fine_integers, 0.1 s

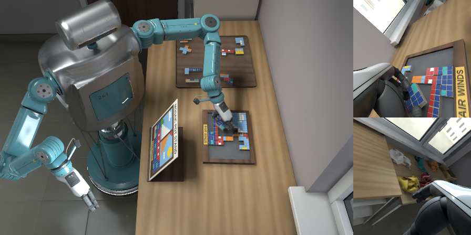R 473 -329 230, 0 0 -100, 100 0 0, 96, tips 15 -12 123, 21 106 124, 4 106 125. L 503 333 55, 0 1 -100, -100 -5 0, 25, tips 16 -19 107, 16 -74 107, 6 -45 63. Base. Camera 1015 -354 1299, -45 36 -82, 65 76 -2
47350,-32931,23040,22202,22212,-14,9600,1501,-1200,12308,2122,10562,12426,404,10632,12533,50348,33325,5475,-22717,21637,117,2523,1638,-1936,10668,1640,-7443,10746,640,-4473,6297,0,0,0

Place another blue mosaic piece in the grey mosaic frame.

47387,-32967,23013,22208,22214,-10,9600,1500,-1198,12309,2123,10560,12426,403,10630,12534,52980,28209,5126,-18525,25382,26,982,1736,-2923,10460,1805,-6477,10458,642,-4480,6295,-10,2,0
